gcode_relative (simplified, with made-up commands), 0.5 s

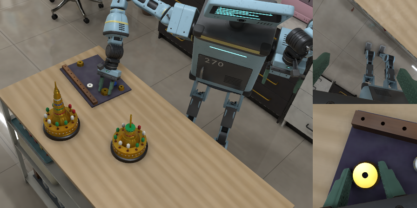R 306 -537 25, 50 -2 -86, -6 -100 -1, 44. L 364 234 427, 0 0 -100, 0 -100 0, 110. Base. Camera 1525 57 1356, -67 -17 -72, -34 94 9

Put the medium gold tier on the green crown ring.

T1 G91 G1 X26.5 Y32.4 Z58.1 A0.0 B0.0 C0.0 S33.7
